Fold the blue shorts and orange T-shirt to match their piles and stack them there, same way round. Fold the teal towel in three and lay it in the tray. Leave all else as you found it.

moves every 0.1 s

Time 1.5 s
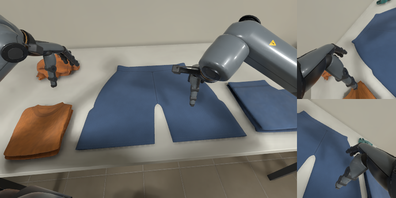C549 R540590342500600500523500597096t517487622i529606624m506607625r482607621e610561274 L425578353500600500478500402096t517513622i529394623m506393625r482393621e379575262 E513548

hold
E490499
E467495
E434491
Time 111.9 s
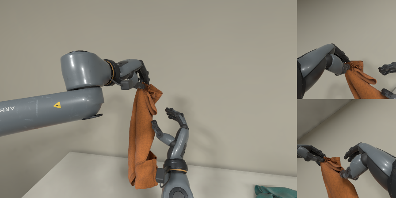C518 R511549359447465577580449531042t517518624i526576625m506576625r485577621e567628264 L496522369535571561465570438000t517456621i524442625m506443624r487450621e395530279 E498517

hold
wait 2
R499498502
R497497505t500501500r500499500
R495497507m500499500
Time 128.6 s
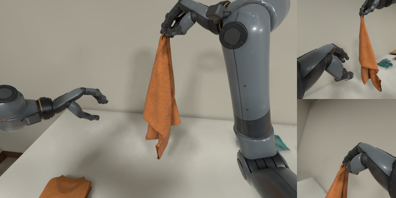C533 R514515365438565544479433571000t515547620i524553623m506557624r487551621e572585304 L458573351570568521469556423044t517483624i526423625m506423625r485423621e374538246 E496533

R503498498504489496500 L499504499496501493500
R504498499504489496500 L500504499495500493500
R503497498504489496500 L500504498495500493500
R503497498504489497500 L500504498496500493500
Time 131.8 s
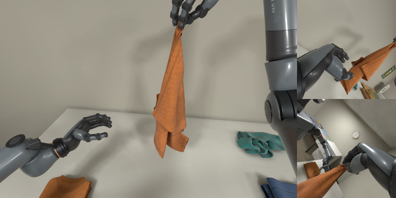C533 R522508352447585499424452457000t514548619i524551623m506559625r487551621e576544310 L462588343600495501502514401044t517483624i526423625m506423625r485423621e378587238 E496533

R501498495504491496500e500482497 L503504497496500494500e506513496
R501497495503491497500m500488495e499483497 L503504497496500494500
R501497495503491497500e498483497 L504504497496500494500
R501498495503491497500i499486493e497485498 L504504498497500494500e506512496
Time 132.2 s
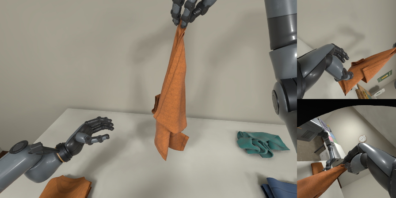C533 R523507350452588496428458444000t514548619i524551623m506559625r487551621e576537309 L464590342599486502503508400044t517483624i526423625m506423625r485423621e380592236 E496533

R501498494503492497500e501482495 L504504498497500494500e508514495
R500498494504492496500e506475491 L503504498496500495500e507512495
R500498494504492497500e506469487 L504503497496500495500e507510495
R499498494503491497500e504464484 L504503497497500495500e507510496
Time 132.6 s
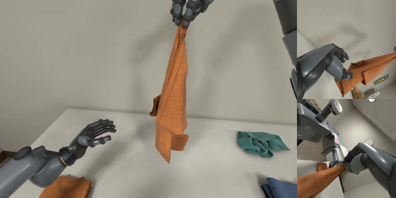C533 R523506348457590495434465433000t514548619i524551623m506559625r487551621e578526305 L466591341597478503503502400044t517483624i526423625m506423625r485423621e384597234 E496533

R501498496502493498500i499486493e501462482 L503503498497500496500e506509496
R503498499501497499500e500476487 L501502499498500497500
Re500492494
hold
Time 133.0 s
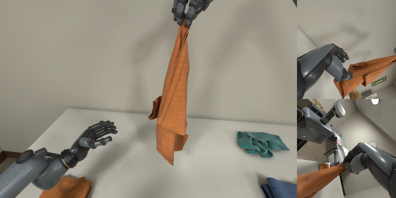C533 R524506347458591494437467430000t514548619i524551623m506559625r487551621e578516300 L466592341597474503503500400044t517483624i526423625m506423625r485423621e386600233 E496533

hold
hold
hold
L500500499
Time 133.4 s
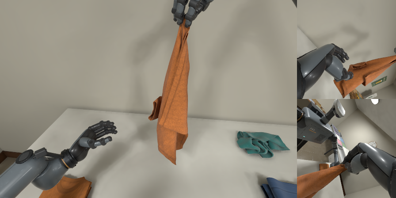C533 R523506347458591494437467430000t514548619i524551623m506559625r487551621e578516300 L466592341597474503503500400044t517483624i526423625m506423625r485423621e386600233 E496533

R499500499
hold
hold
hold
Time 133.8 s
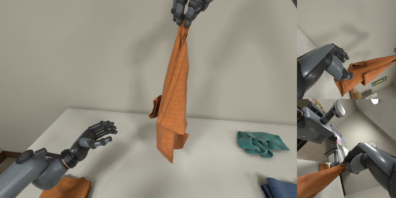C533 R523506347458591494437467430000t514548619i524551623m506559625r487551621e578516300 L466592341597474503503500400044t517483624i526423625m506423625r485423621e386600233 E496533

hold
hold
hold
hold
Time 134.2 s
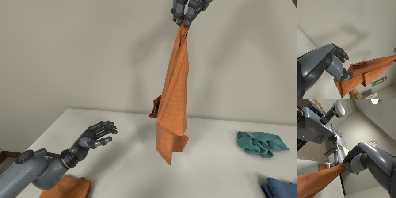C533 R523506347458591494437467430000t514548619i524551623m506559625r487551621e578516300 L466592341597474503503500400044t517483624i526423625m506423625r485423621e386600233 E496533

hold
hold
hold
hold
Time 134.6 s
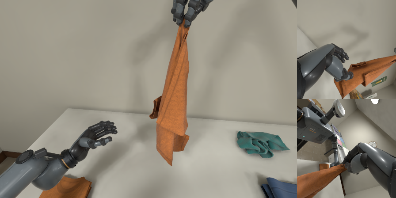C533 R523506347458591494437467430000t514548619i524551623m506559625r487551621e578516300 L466592341597474503503500400044t517483624i526423625m506423625r485423621e386600233 E496533

hold
hold
hold
hold
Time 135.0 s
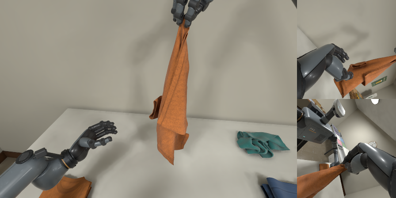C533 R523506347458591494437467430000t514548619i524551623m506559625r487551621e578516300 L466592341597474503503500400044t517483624i526423625m506423625r485423621e386600233 E496533

hold
hold
hold
hold
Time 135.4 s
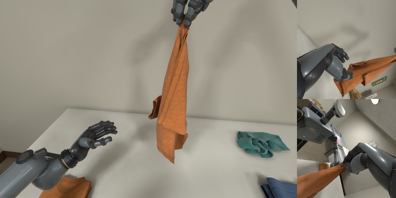C533 R523506347458591494437467430000t514548619i524551623m506559625r487551621e578516300 L466592341597474503503500400044t517483624i526423625m506423625r485423621e386600233 E496533

hold
hold
hold
hold
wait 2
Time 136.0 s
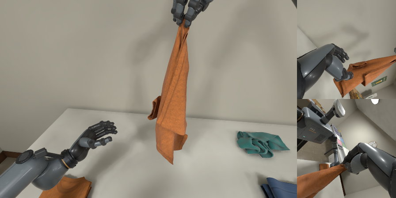C533 R523506347458591494437467430000t514548619i524551623m506559625r487551621e578516300 L466592341597474503503500400044t517483624i526423625m506423625r485423621e386600233 E496533

hold
hold
hold
hold
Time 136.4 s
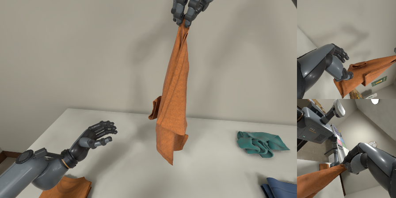C533 R523506347458591494437467430000t514548619i524551623m506559625r487551621e578516300 L466592341597474503503500400044t517483624i526423625m506423625r485423621e386600233 E496533

hold
hold
hold
hold
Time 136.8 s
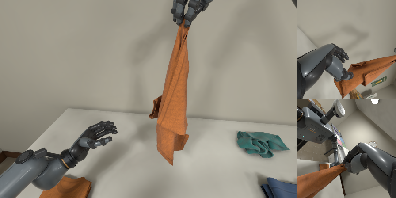C533 R523506347458591494437467430000t514548619i524551623m506559625r487551621e578516300 L466592341597474503503500400044t517483624i526423625m506423625r485423621e386600233 E496533

hold
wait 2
L509495503499505501500
L518489507498509502500e497493524
L522486509497512502500e500495528
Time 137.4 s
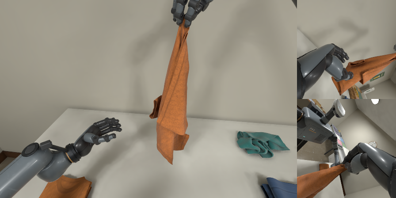C533 R523506347458591494437467430000t514548619i524551623m506559625r487551621e578516300 L471589343597476495494498400044t517483624i526423625m506423625r485423621e385599238 E496533

L524487508496513502500e504497529
L526487505496513502500e506499528
L528487503496513502500e509500528
L528488501497513502500e508497528
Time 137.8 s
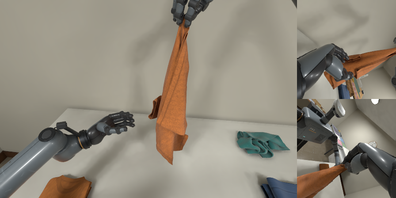C533 R523506347458591494437467430000t514548619i524551623m506559625r487551621e578516300 L483583344594477476474492404044t517483624i526423625m506423625r485423621e388599251 E496533

L528490500497512502500e507494527
L527492497
L526492494t500499500i500501500m500501500r500501500
L524494491500500500500
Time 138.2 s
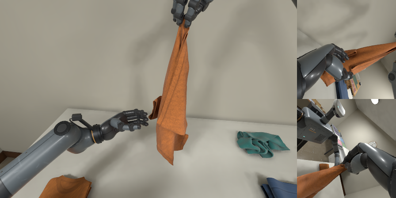C533 R523506347458591494437467430000t514548619i524551623m506559625r487551621e578516300 L494580342592478469466489407044t517483624i526423625m506423625r485423621e390596259 E496533

L520495490
L512497493
hold
hold
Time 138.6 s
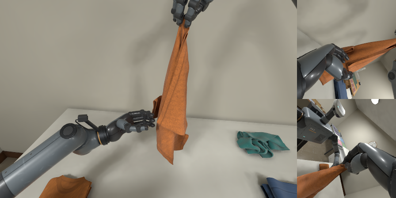C533 R523506347458591494437467430000t514548619i524551623m506559625r487551621e578516300 L499579340592478469466489407042t517483624i526424625m506424625r485423621e390595261 E496533

hold
hold
hold
L504499499
L507498498
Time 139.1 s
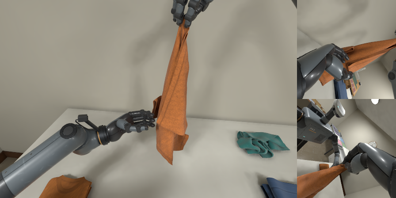C533 R523506347458591494437467430000t514548619i524551623m506559625r487551621e578516300 L499579340592478469466489407042t517483624i526424625m506424625r485423621e390595262 E496533

L509498497
L509498497
L510497496
L511497496
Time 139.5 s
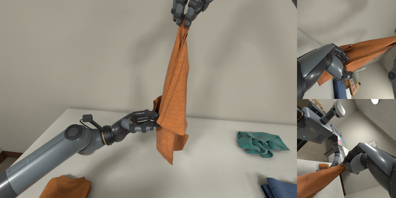C533 R523506347458591494437467430000t514548619i524551623m506559625r487551621e578516300 L503578339592478469466489407042t517483624i526424625m506424625r485423621e391594264 E496533

L510498497
L510498497
L510497496
L510498496
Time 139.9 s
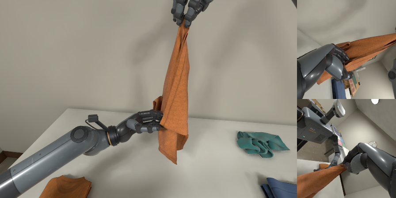C533 R523506347458591494437467430000t514548619i524551623m506559625r487551621e578516300 L509577337592478468466489407042t517483624i526424625m506424625r485424621e391592266 E496533

L509498497
L508498498
hold
L501500499
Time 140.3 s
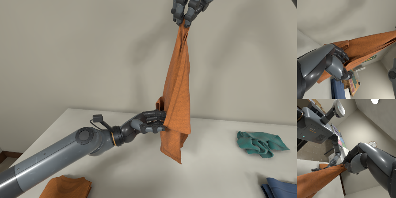C533 R523506347458591494437467430000t514548619i524551623m506559625r487551621e578516300 L512576336592478468466489407042t517483624i526424625m506424625r485424621e391591269 E496533

hold
hold
hold
hold
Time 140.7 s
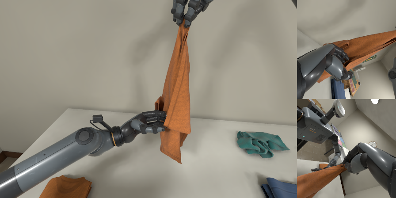C533 R523506347458591494437467430000t514548619i524551623m506559625r487551621e578516300 L512576336592478469466489407042t517483624i526424625m506424625r485424621e391591268 E496533

hold
hold
hold
hold
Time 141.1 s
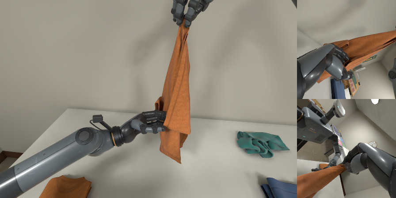C533 R523506347458591494437467430000t514548619i524551623m506559625r487551621e578516300 L512576336592478469466489407042t517483624i526424625m506424625r485424621e391591268 E496533

hold
hold
hold
hold
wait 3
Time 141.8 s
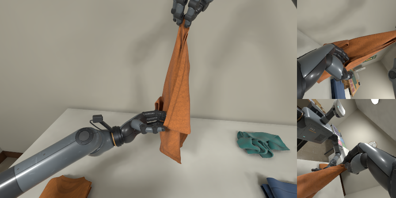C533 R523506347458591494437467430000t514548619i524551623m506559625r487551621e578516300 L512576336592478469466489407042t517483624i526424625m506424625r485424621e391591268 E496533

L504499499
L508498498m500501500r500502500
L511497498t500496500i500502500m500502500r501506500
L512497498t500498500r500501500
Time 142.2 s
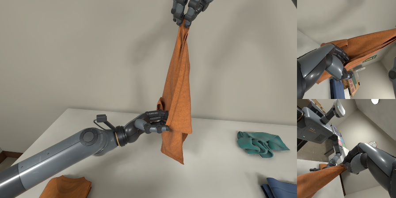C533 R523506347458591494437467430000t514548619i524551623m506559625r487551621e578516300 L516575335592478468466489407039t517481624i526425625m506425625r485427621e392589271 E496533

L512498497t500495500i500503500m500502500r500504500
L512498497t501500500i500500501m500501500r500499500
L512497497t500501500i500501500
L511497498t500501500m500501500r500499500
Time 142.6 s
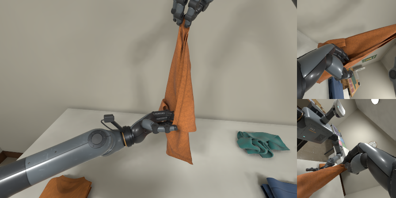C533 R523506347458591494437467430000t514548619i524551623m506559625r487551621e578516300 L520574334592478468465489407037t517480624i526426625m506426625r485427621e393585276 E496533

L510498498
L509498498
hold
hold
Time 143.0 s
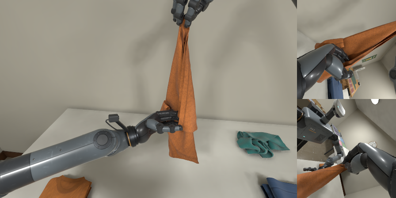C533 R523506347458591494437467430000t514548619i524551623m506559625r487551621e578516300 L524574333592478468466489407036t517480624i526427625m506427625r485427621e394581279 E496533

L500500500
hold
hold
hold
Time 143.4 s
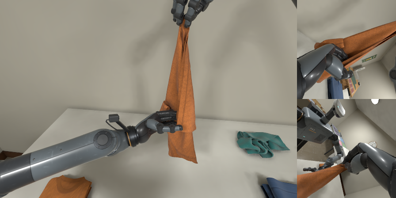C533 R523506347458591494437467430000t514548619i524551623m506559625r487551621e578516300 L524574333592478468466489407036t517480624i526427625m506427625r485427621e394581279 E496533

L501499500
hold
hold
L500500500499500500500
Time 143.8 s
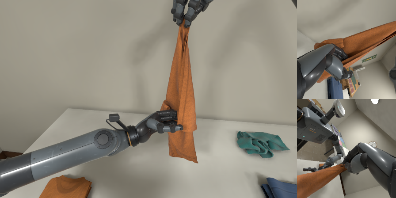C533 R523506347458591494437467430000t514548619i524551623m506559625r487551621e578516300 L524573333592478468466489407036t517480624i526427625m506427625r485427621e394581279 E496533

hold
hold
hold
hold
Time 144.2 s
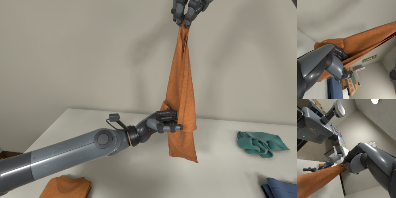C533 R523506347458591494437467430000t514548619i524551623m506559625r487551621e578516300 L524573334592478469466489407036t517480624i526427625m506427625r485427621e394580280 E496533

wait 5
L501500499t500499500m500501500
L504499499i500501500r500501500
L507498499t500498500i500502500m500501500
L508498499t500495500i500502500m500502500r501506500
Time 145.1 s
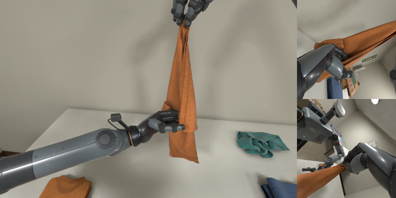C533 R523506347458591494437467430000t514548619i524551623m506559625r487551621e578516300 L526573333592478468465489407035t517479624i526428625m506428625r485428621e395578281 E496533

L508498498t500498500m500503500r500502500
L508498498t500495499i500503499r500505500
L507498498t501486497i499508499m500504499r500505500
L504499499t500496500i500504500m500504500r500503500
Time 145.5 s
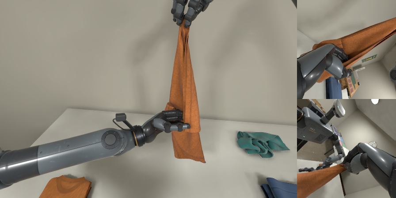C533 R523506347458591494437467430000t514548619i524551623m506559625r487551621e578516300 L529572333592478468465489407027t517474623i526431624m506431625r486432621e397575284 E496533

L502500500t500499501i500502501m500505500r500503500
L500500501t499501501i500502500m500504500r500502500
L500500501t500496499i500503499m500502499r500505500
L500500501t501484495i499509497m500504498r500505500
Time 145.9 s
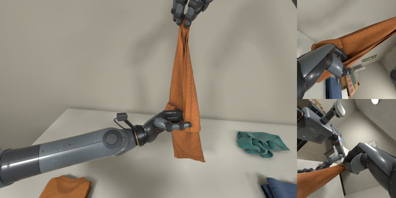C533 R523506347458591494437467430000t514548619i524551623m506559625r487551621e578516300 L530572333592478468466489407017t517470623i525435624m506436624r486436621e397575285 E496533

Lt500497501i500503501m500504501
L500500501m500503501r500503500
L501500501t499503502i500500501m500503501r500505500
Lt500497500i500505500m500505500r500505500
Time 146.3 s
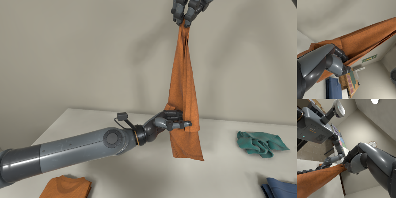C533 R523506347458591494437467430000t514548619i524551623m506559625r487551621e578516300 L530572333592478468465489407008t517465624i525439625m506441625r486442621e397575285 E496533

L500500501t500495500m500505500r500505500
Lt500496500i500505500m500505500r500505500
Lt500496500i500505500m500505500r500505500
Lt500495500i499505500m500506500r500505500
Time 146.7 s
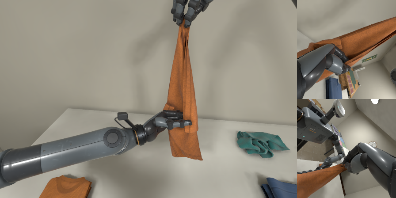C533 R523506347458591494437467430000t514548619i524551623m506559625r487551621e578516300 L530572334592478468465489407000t517462624i524444625m506446625r487449621e397575285 E496533

Lt500494499i499507499m500507499
Lt500495499m500504499
Lt502480493i499512496m500508496
Lt504467486i499518492m500511494
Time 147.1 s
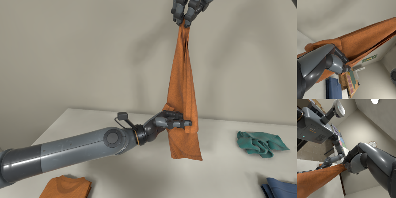C533 R523506347458591494437467430000t514548619i524551623m506559625r487551621e578516300 L530572334592478468466489407000t516463625i524447626m506447627r487452621e397575285 E496533

Lt506460480i498522489m500514492
hold
hold
hold
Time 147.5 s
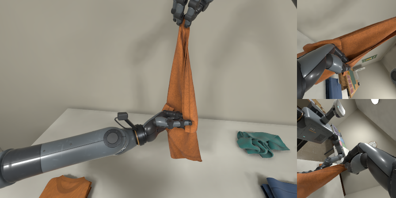C533 R523506347458591494437467430000t514548619i524551623m506559625r487551621e578516300 L530572334592478468466489407000t516460624i524447625m506449626r487452621e397575285 E496533

hold
hold
hold
hold
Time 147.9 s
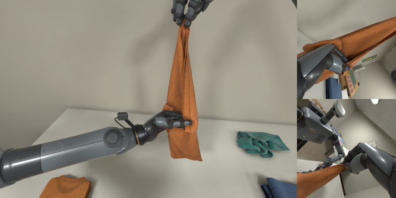C533 R523506347458591494437467430000t514548619i524551623m506559625r487551621e578516300 L530572334592478468466489407000t516460624i524447625m506449626r487452621e397575285 E496533

hold
R500500499499503501500 L491500500
R501501499498507502500e515511499 L482500500
R501501500497509503500 L478499500
